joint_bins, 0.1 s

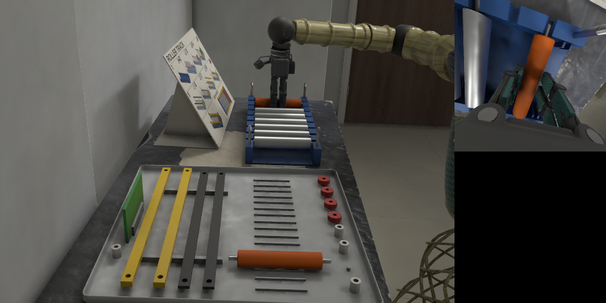R joints 150 96 37 117 -92 -98 27, 529 -588 814, 0 0 -100, -7 -100 0, 36. Torso joints 480. Base. Camera 720 989 1335, -1 -91 -41, -100 1 1

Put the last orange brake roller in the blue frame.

129 127 130 128 130 125 128 83 128 128 128 128
